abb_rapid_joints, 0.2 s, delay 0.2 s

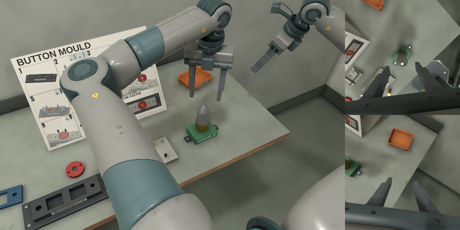R joints 53 49 -33 111 -114 99 16, 648 -319 178, 37 19 -91, 45 -90 0, 60. L joints 89 9 -81 91 -91 99 -136, 581 -56 193, 0 0 -100, -61 -79 0, 72. Torso joints 686. Base. Camera 52 300 761, 63 -29 -72, -43 -90 -1
T_ROB_R: MoveAbsJ [52.6,48.7,-32.8,111.0,-113.5,98.7,16.2], vmax, fine, tool0;
T_ROB_R: g_MoveTo 60.0;
T_ROB_L: MoveAbsJ [89.5,8.5,-81.0,90.7,-90.5,98.7,-135.7], vmax, fine, tool0;
T_ROB_L: g_MoveTo 71.6;
Set_torso [685.8];
Set_base [0.0,0.0,0.0];

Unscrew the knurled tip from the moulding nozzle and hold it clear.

T_ROB_L: MoveAbsJ [84.3,8.8,-85.1,90.8,-95.5,94.1,-158.0], vmax, fine, tool0;
T_ROB_L: g_MoveTo 62.6;
Set_base [0.1,0.0,0.0];
